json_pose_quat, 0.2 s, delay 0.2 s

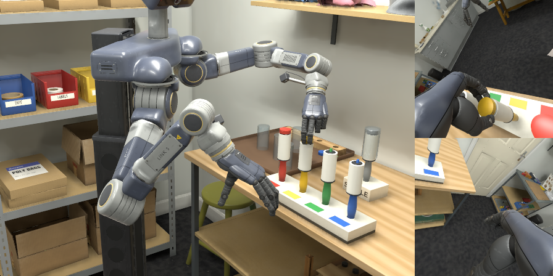R 363 -436 216, 0 0 -100, 100 0 0, 96, tips 15 -12 123, 21 106 124, 4 106 125, -13 107 122, -28 104 102. L 500 16 228, 0 0 -100, 3 100 0, 28, tips 15 -23 124, 24 -66 125, 6 -66 125, -10 -43 56, -22 -42 51. Base. Camera 454 -1413 731, -18 92 -34, 98 19 1
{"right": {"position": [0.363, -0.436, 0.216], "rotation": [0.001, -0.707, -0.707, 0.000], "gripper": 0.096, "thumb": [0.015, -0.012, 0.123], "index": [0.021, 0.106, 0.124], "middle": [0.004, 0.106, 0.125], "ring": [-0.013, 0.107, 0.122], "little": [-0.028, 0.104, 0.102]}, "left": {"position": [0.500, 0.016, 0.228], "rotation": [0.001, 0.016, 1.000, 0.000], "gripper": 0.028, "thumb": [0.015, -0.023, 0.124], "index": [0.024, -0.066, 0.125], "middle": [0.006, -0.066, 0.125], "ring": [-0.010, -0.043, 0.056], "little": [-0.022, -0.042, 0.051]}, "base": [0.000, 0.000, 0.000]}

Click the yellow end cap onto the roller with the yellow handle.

{"right": {"rotation": [0.002, -0.707, -0.707, 0.000]}, "left": {"position": [0.501, 0.016, 0.229], "rotation": [0.000, 0.016, 1.000, 0.000], "gripper": 0.036, "thumb": [0.014, -0.019, 0.124], "index": [0.024, -0.071, 0.125], "middle": [0.006, -0.071, 0.125], "little": [-0.021, -0.041, 0.052]}}
